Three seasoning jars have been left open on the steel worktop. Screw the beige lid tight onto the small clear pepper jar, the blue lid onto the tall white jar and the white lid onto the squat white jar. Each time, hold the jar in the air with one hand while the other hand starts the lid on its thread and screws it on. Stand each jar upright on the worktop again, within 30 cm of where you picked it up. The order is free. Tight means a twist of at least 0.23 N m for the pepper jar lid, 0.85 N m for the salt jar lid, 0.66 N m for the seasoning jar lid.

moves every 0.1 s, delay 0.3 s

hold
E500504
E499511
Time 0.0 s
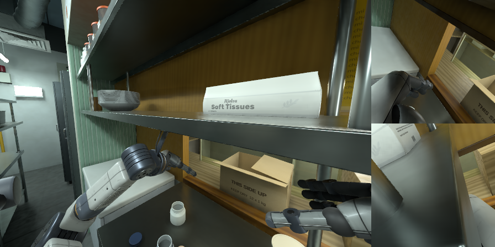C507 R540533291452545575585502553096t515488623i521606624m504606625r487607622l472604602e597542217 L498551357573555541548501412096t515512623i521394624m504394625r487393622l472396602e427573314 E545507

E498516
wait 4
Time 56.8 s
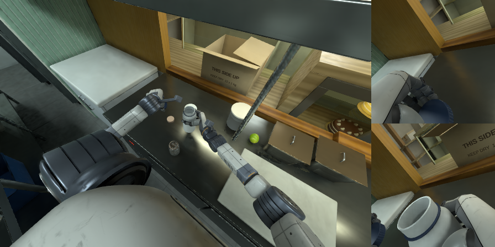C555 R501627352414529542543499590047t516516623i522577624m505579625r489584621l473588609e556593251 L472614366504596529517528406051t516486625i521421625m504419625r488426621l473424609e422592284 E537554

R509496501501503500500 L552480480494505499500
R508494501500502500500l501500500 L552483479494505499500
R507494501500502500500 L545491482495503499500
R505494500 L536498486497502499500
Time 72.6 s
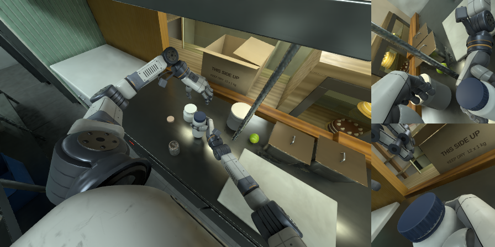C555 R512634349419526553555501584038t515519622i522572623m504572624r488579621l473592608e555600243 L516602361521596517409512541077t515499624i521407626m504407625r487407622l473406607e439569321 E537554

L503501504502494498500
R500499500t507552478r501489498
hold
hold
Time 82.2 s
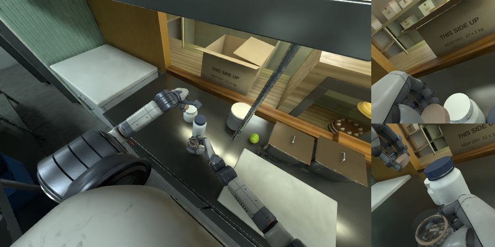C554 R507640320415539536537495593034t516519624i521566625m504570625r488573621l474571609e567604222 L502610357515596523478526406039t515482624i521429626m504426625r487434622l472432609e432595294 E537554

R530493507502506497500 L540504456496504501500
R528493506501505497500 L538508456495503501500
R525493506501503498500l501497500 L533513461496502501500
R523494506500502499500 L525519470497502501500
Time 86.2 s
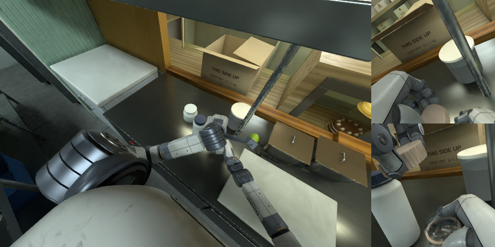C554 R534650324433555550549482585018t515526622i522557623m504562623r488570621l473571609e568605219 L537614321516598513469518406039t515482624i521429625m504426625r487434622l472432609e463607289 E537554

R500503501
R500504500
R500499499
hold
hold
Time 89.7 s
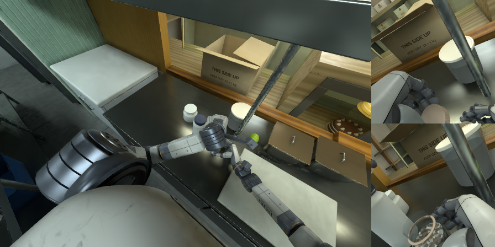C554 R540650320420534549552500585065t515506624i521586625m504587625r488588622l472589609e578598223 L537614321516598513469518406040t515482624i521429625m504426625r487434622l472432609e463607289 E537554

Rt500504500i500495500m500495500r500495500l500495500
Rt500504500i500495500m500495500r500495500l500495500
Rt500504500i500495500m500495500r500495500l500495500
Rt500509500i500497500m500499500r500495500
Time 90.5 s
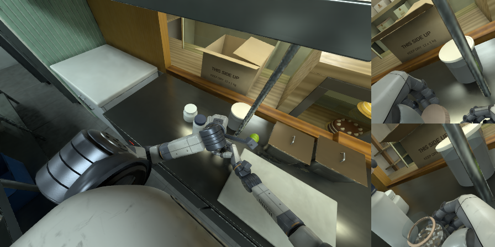C554 R540650320420534549552500585049t515512624i521576625m504578625r488577622l472576609e578598223 L537614321516598513469518406040t515482624i521429625m504426625r487434622l472432609e463607289 E537554

Ri499473493l500496500
hold
Rm501485496
R500498500
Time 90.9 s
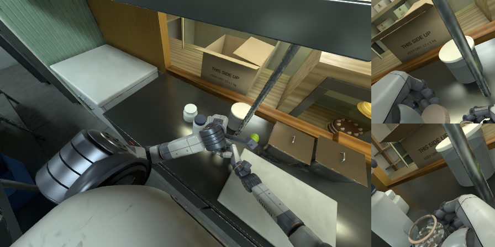C554 R540650320420534549552500585045t517517624i521577625m504578625r487577622l472575609e578598223 L537614321516598513469518406040t515482624i521429625m504426625r487434622l472432609e463607289 E537554

R500493500
R498485501501500500500
R494480502502500499500
R493479503502499498500t501545483r501492498
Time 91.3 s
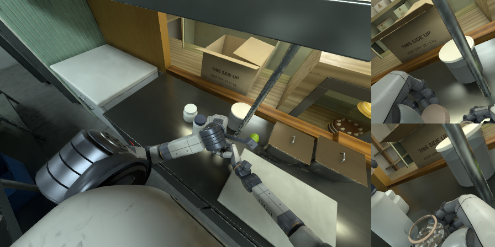C554 R540650320420535549552500585045t517517624i520577625m504578625r487577622l472572609e578598222 L537614321516598513469518406040t515482624i521429625m504426625r487434622l472432609e463607289 E537554

R493479504503499498500
R494482503502500498500
R496487501501500499500
R498491501
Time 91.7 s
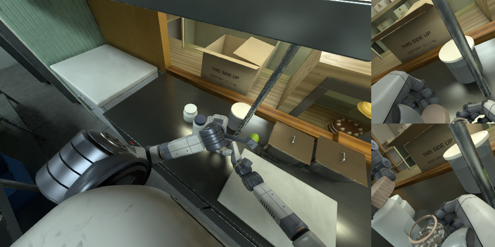C554 R538642321420535550552497585045t517517624i520577625m504578625r487577622l472572609e579598219 L537614321516598513469518406040t515482624i521429625m504426625r487434622l472432609e463607289 E537554

hold
R500499500
Rt500545483r501493499 Lr500502499
hold
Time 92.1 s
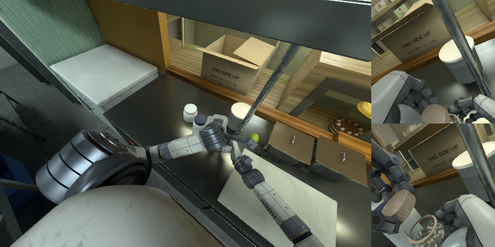C554 R536636322421535550552495585045t517517624i520576625m504578625r487577622l472572609e579598218 L537614321516598513469518406040t515482624i521429625m504426625r487434622l472432609e463607289 E537554

L500503500
L501508501502500501500
L501511501
L501510501
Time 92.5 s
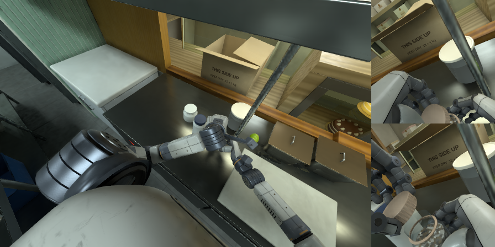C554 R536636322421535550552495585045t515517624i520576625m504578625r487577622l472572609e579598217 L537614321516598513469518406040t515482624i521429625m504426625r487435621l472432609e463607289 E537554

L501507501
L500506500
L501505500
L502503501
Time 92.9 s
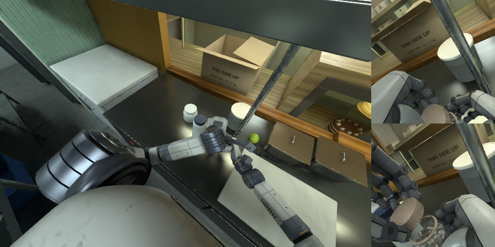C554 R536636322421535550552495585045t515517624i520576625m504578625r487577622l472572609e579598217 L537618321515598515469519407040t515482624i521429625m504426625r487435621l472432609e461607288 E537554

L503502502498500502500
L504502503496500505500
L503503503494500507500
L502503502493500508500
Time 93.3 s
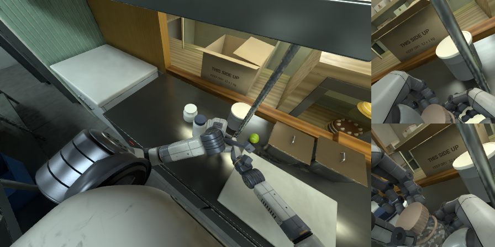C554 R536636322421535550552495585045t515517624i520576625m504578625r487577622l472572609e579598217 L538620322515598515469519407040t515482624i521429625m504426625r487435621l472432609e461608288 E537554

L502503501494500508500
L501503501495500506500
L500502500497500503500
L500501500
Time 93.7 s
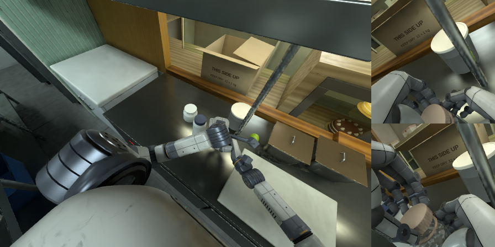C555 R536636322421535550552495585045t515517624i520576625m504578625r487578622l472572609e579598218 L538621322505600507468508406040t515483624i521429625m504426625r487435621l472432609e467607290 E537554

Lt501487498i499507499
hold
hold
R500499500501500499500 L499500500500514501500
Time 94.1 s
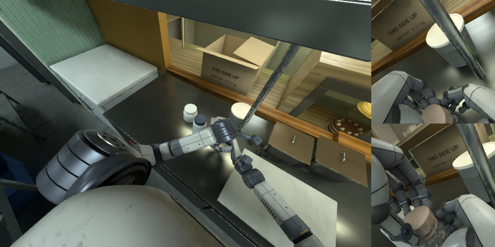C554 R536636322421535550552495585045t515517624i520576625m504578625r487577622l472572609e579598217 L539622323500600502468502405040t515483624i521430625m504426625r487435621l472432609e470606291 E537554

L499501499499530501500
L498501498499544500500t500486498i500509498m501503499e462487522
L497501498499553500500t499485497r501501500
L496501498499557500500t499483497i500510498
L496501499498557500500t499482497m500503499
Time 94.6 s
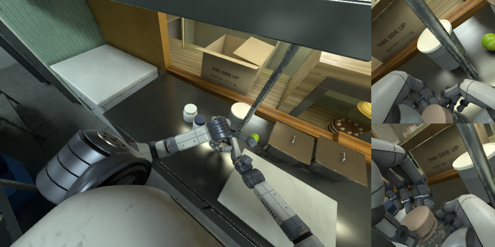C554 R536636322421535550552494585045t515517624i520577625m503578625r487577622l472572609e579598217 L538622322499600502448501415040t516483624i521429626m504426625r487435621l472432609e465605294 E537554

L496501500498557500500i499511498e491476526
L496501502499556499500m500504499e506482522
L496502502499556499500e520485520
L497502503499557500500e533486519
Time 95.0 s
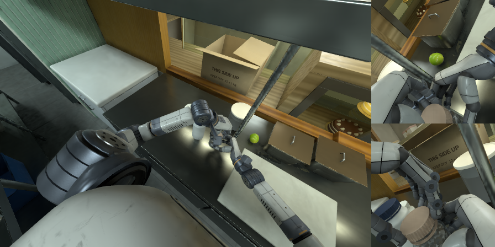C554 R536636322421535550552494585045t515517624i520576625m503578625r487577622l472572609e579599217 L537623321499600501402500481039t516482624i522429626m504426625r488435621l472432609e451595306 E537554

L498501503499558500500t498484497
L498501503499558500500
R500499499 L498501503499550500500
L499501503500540500500e534481509
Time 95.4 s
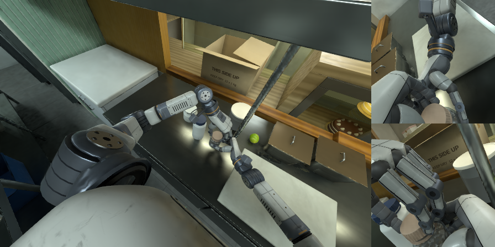C554 R536636322421535550552494585045t515517624i520577625m503578625r487578622l472572609e579599217 L536623321500600500420501561039t517481625i521428626m504426625r488435621l472432609e459588315 E537554

L499501502500524500500t497484497r500502499
hold
hold
Lt498488498i499510498
